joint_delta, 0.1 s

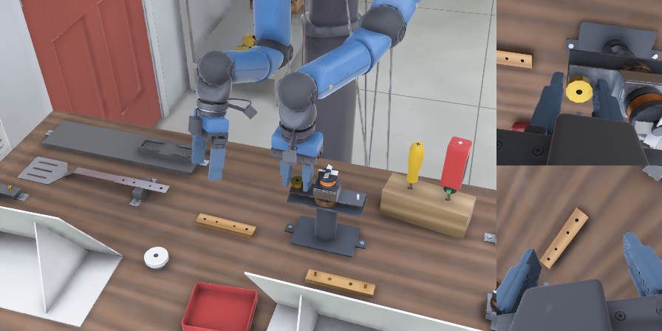R joints 34 -9 127 0 -96 40, 381 -418 132, 31 -21 -93, -92 -30 -24, 94. L joints -47 47 51 0 -98 -164, 493 -234 151, 0 0 -100, 53 85 0, 35. Torso joints 804. Base. Camera 1454 -437 1009, -77 8 -64, 15 99 -5

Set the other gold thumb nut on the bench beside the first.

L500501499500500495500 B500500500
